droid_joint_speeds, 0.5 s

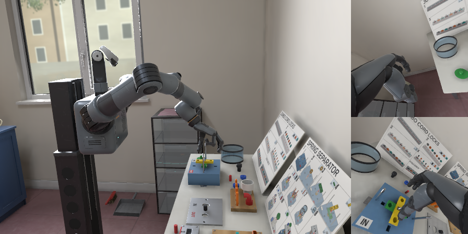R joints 117 51 -109 105 -103 62 -88, 542 -37 139, 1 -1 -100, 99 -17 1, 76, tips 17 -1 125, 27 90 125, 6 92 125, -13 40 66. L joints 119 119 -110 127 -102 66 -131, 461 332 215, 1 1 -100, -96 -28 -1, 23, tips 18 -19 108, 26 -73 109, 6 -44 75, -13 -40 66. Torso joints 580. Base. Camera 479 -1294 573, -7 97 -22, 100 6 -5

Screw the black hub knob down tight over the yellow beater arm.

[-0.30, -0.24, 0.14, -0.74, 0.20, -0.38, -0.95, 0.51, 0.001, 0.019, 0.000, -0.001, -0.024, 0.000, 0.000, -0.024, 0.000, 0.000, 0.000, 0.000, 0.00, 0.00, 0.00, 0.00, 0.00, 0.00, 0.00, 0.76, 0.000, 0.000, 0.000, 0.000, 0.000, 0.000, 0.000, 0.000, 0.000, 0.000, 0.000, 0.000, 0.000, 0.000, 0.000, 0.000]
